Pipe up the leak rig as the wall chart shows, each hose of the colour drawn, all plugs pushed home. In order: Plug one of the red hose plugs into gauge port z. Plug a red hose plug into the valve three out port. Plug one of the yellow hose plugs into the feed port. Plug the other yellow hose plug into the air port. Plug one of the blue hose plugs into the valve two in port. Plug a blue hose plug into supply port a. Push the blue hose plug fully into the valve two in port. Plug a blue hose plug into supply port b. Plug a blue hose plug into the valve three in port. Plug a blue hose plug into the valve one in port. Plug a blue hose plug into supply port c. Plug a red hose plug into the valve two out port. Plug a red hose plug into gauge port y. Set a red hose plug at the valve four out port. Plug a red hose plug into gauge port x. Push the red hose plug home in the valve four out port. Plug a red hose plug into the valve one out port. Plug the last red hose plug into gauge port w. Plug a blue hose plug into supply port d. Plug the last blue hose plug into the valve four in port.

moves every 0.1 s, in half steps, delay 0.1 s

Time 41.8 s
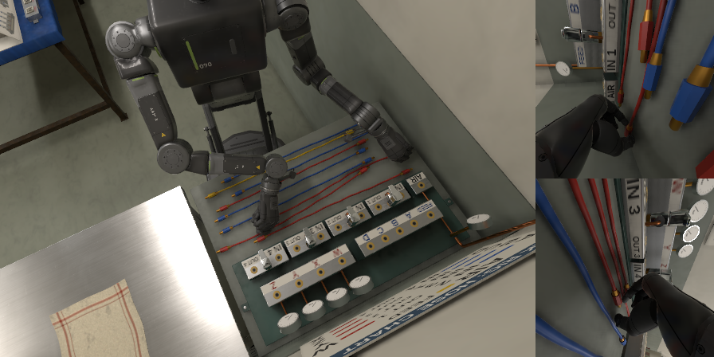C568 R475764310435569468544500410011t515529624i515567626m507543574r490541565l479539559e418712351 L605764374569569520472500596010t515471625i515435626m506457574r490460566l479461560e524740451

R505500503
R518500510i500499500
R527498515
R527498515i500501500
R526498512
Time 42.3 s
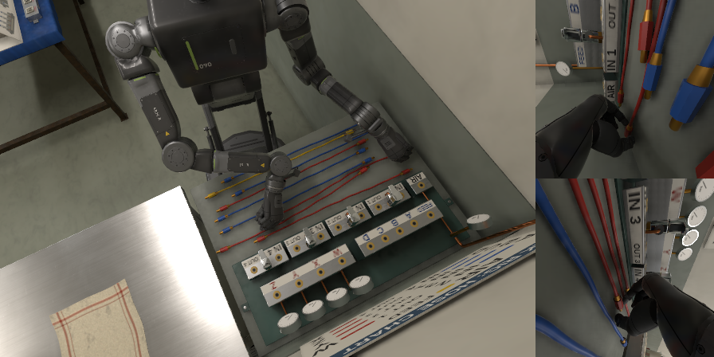C568 R479764312435569468544500410010t515529624i515564625m507543574r490541565l479539559e422712352 L605764374569569520472500596011t515472625i515435626m506457574r490460566l479461560e524740451

R526500512 Li500500499
R520500511500500498500
hold
Lt501499500
Rt500499501
Rt500500501i500499500 Lt501498500i500499501
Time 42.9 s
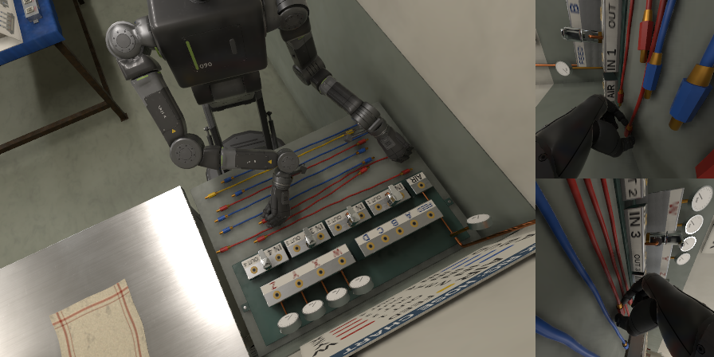C568 R484764314436570468544500410010t514529624i515565625m506543574r490541565l479539559e427712355 L605764374569569520472500596010t515471625i515436625m506457574r490460566l479461560e524740451

Rt500504500i500495500 Lt500494500i500503501
Rt501506500
Rt501507500i501494500 Lt500494500i500506500
Ri501493500 Lt500494500i501507500
Rt500506500i501493500 Lt500497500i501507500
Rt501508497i502491497 Lt501492497i502509497m500500499
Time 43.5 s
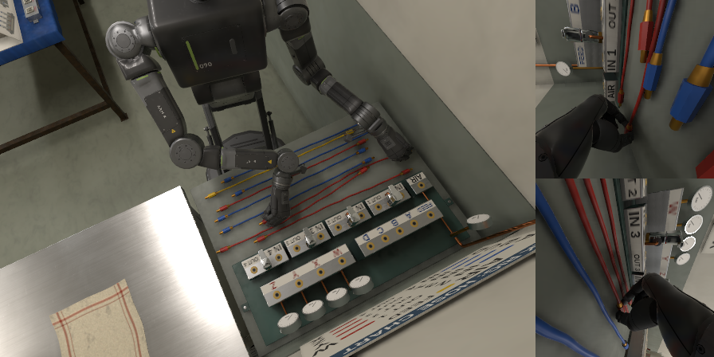C568 R484764314436570468544500410003t515534625i515560627m506543574r490541565l479539559e427712355 L605763374569569520472500596002t515465625i515439627m506457574r490460566l479461560e524740451

Rt502517493i503483492m500500497r500500498l500500498 Lt502483493i503518492m500500497r500499498l500499498
Rt503525488i505474487r500500497l501500497 Lt502481493i503518492r500500497l501500497
Rt503525489m500500497 Lt502488496i502511496m500500497l501499497
Rm500500497r500500497l501501497 Lm500500497r500500497l501499497
Rm500500497r500500497 Lm500500497r500500497
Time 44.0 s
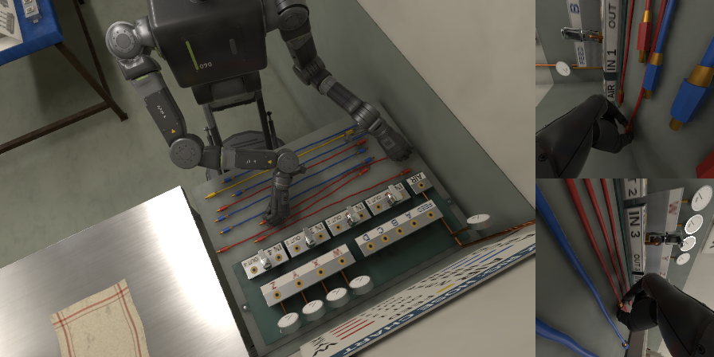C568 R484764314435569468544500410000t515537624i516559625m507544571r490541562l479539556e427712355 L605764374569569520472500596001t515465624i516441626m506456570r490460562l479460556e524740451

Rm500500497l500500498 Lm500500497l500500498
Rm500500497r500500497l500500498 Lm500500497r500499497l500500498
Lt502486495i502513495m500500497l500500498
Rm500500497r500501497l500501498 Lt502484494i503516494m500500497r500499497l500499498
Lt502488496i502512496m500500497l500499498
Rm500500497l500501498 Li502513496r500499498
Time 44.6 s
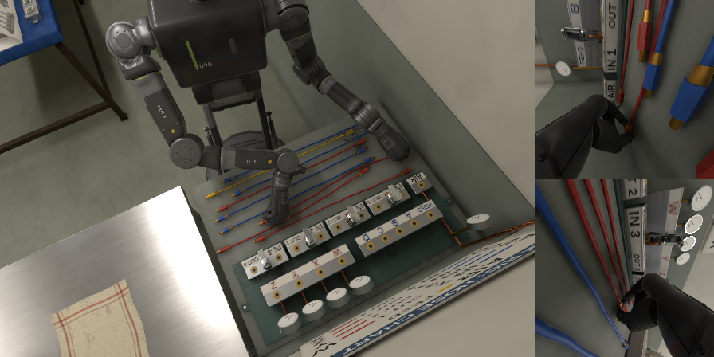C568 R484764314435569468544500410000t515537624i516559625m507544566r490541558l479540553e427712355 L605763374569569520472500596001t515464624i516441626m507456565r490459558l478459552e524740451

Rm500501498r499501499 Lt502485495i502515494m500499498l500499499
R500492502503500497500 L498492500499500504500t502481493i503519493r500499499
R500482502504500491500 L498482500498500510500t502479492i503521491r500499499
R500466500508500485500t503520492i503479491m500500499r500501499l500501500e480488481 L498466500496500516500t502483494i502517494
R500456500509500480500t502512496i502486495l500501499e474478471 L496454499493500521500t502489496i501511496r499499499
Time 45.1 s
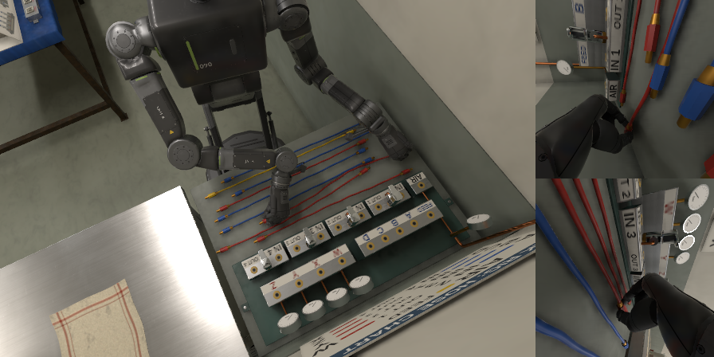C568 R484762314438573470544500410000t515537624i516559625m507545563r490542556l478541551e426712354 L605762374566573519472500596001t514464624i516441625m507455563r490458556l478458551e525740451

R500448500512500476500t502510497i502488496e470472464 L496446499492500525500
R500450502512502476500t502511497e470476470 L496448499493500527500i502512496
R500460500508502483500t502512496 L498460500495500519500t502488496
R500480500504500493500 L498480500
L498496501500500502500
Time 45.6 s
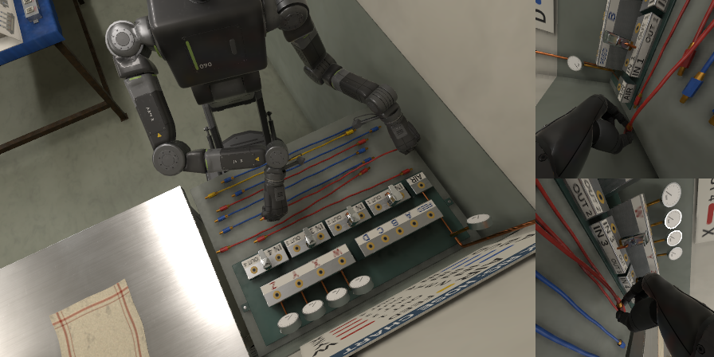C568 R485751315452585477543500410002t515535624i516559625m507545563r490543556l478542550e418706347 L604751373551585515472500596002t515464624i516441626m507455563r489457556l478458551e534737449

hold
Rl500500501
hold
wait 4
R487490493498502489500t502516494i503484494l501500500 L486488490490498506500t503484495i503516494
R477484484497504477500t502517494i503483494 L474480481483496512500t503483494i503517494
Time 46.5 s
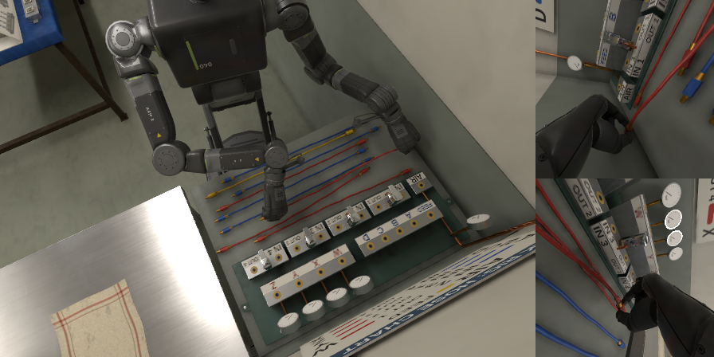C568 R485751315452585477544500410002t515535624i516559625m507545563r490543556l478542551e418706347 L604751373551585515472500596002t515464624i516441626m507455563r489457556l478458551e534737449

R468478478495506468500 L463472475475494517500
R465476473496506466500t502517494i503482493 L459470472473494520500
R463474473494506464500 L460470470470494522500
R463474473494506464500 L458470469470494524500
R461474472496508464500 L456472469472494522500
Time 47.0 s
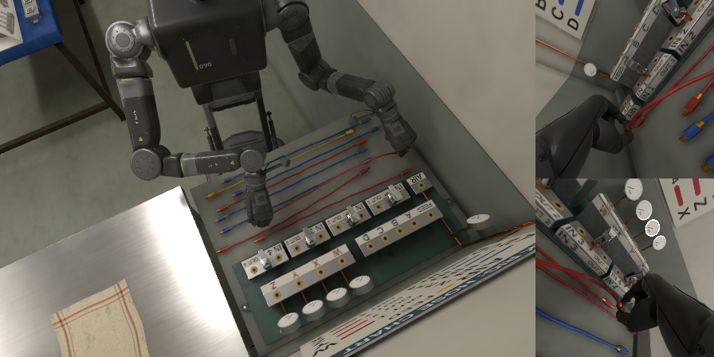C568 R478746308478594475537484408001t515536624i517559626m507545562r490543556l478542551e402708345 L594745365535594495466517592001t515464624i516441626m507455563r489457556l478458551e529739444

R458472467497508462500e427502503 L455470465472492522500e480508481
R458474467498508465500e426500507 L452470462474492523500e493502494
R458472469500508467500e434500511 L445470456474492523500e500500500
R456472469500510467500e435498513 L438466450476490523500e499500494
R451472466502510467500 L432466442477488527500e505500489
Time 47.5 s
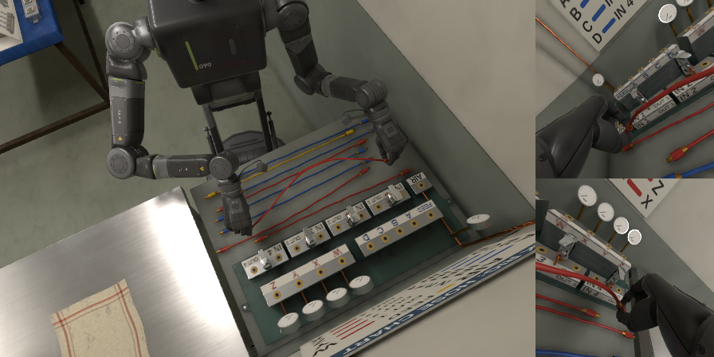C568 R470739300506596474523474406001t515536624i517559626m507545562r490543556l478542551e384709346 L581738354517595474454531583001t515464624i516441626m507455563r489457556l478458551e525741441

R450470461502510467500 L427462437477488527500e504500476
R450470461504510468500 L427464435479488526500t503481493i503519492e505498472
R447472463504510468500 L423464434479488526500t503483494i502518493e504498468
R449472465505512468500 L425464435479488526500t503480492i502521491e501498463
R450474468507512469500 L426468433481488526500t504476490i503524489e502496459
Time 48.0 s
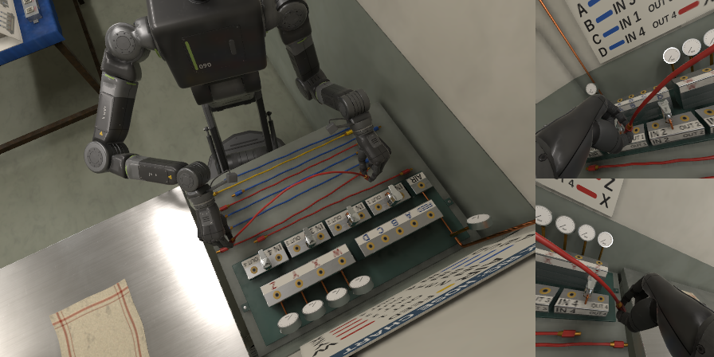C568 R458732290531592475506472404001t515536624i517559626m507545562r490543556l478542551e368708350 L561729336499590457438533571001t515464624i516441625m507455563r489457556l478458551e526740435

R454472470507512471500t504517494 L428470433483488527500t504472488i505527487e509492455
R455476473507514473500 L428472431485486527500t505469486i506530485e514488450
R459478476508514473500 L427474429487484528500t505466483i505533482e500488438
R462478479510514474500 L429476427490484526500t506465481i506535480e493486433
R461480482510514476500 L427478427492484527500t505468484i506532483e498480430
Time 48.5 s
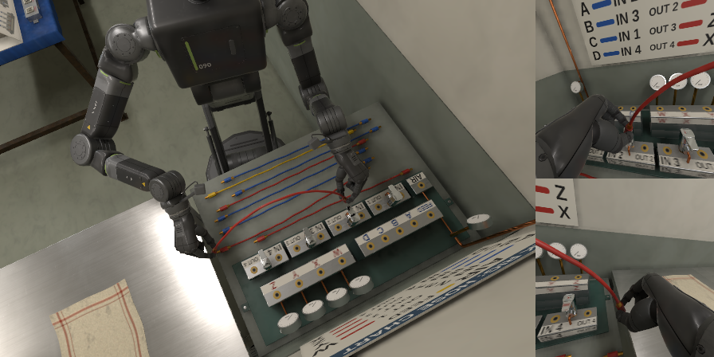C568 R446725282553582477486482403001t515536624i517559626m507545562r490543556l478542551e356705356 L539721315484581443421524557000t515463624i516441625m507455563r489457556l478458551e527738418

R462482485509514478500 L429478427492484525500t505473488i505527487e507474430
R468482486509514480500 L429478427490484524500t505470486i506530485e507470428
R472484489509514481500 L427480427492484523500t506467483i507533482e506464425
R475484492508512483500 L427482429493484519500t506465482i508535481e502458422
R477486494507512487500 L427482429497486514500e499450419
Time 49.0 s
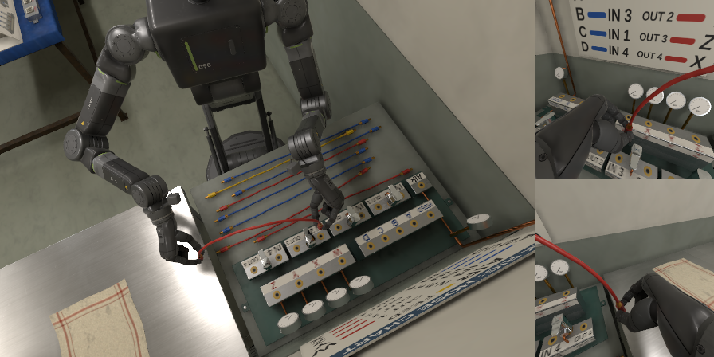C568 R439721278564574477473493404001t516536624i517559626m507545562r490543556l478542551e352705358 L522716296477573436411511544000t516463624i516441625m507455563r489457556l478458551e528732403

R479488495508512492500 L425486428498488510500e495444417
R484488498505510495500 L427488427501490506500e487438417
R490488500504508499500 L428494423501490504500e461442421
R495492503502506500500 L437504421501492502500e440450432
R497494503501506502500 L439514418e434452441
